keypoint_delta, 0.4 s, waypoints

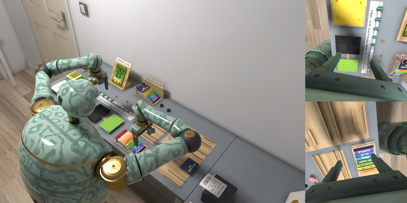R -50 1016 842, 1 100 0, -65 0 -76, 88. L -311 936 1132, 0 100 1, 77 -1 64, 88. Base. Camera 1096, 0 67 74, 100 0 0

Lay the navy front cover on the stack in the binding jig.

R643505429501501497499500498 L500500500500500500500500500 B500500500
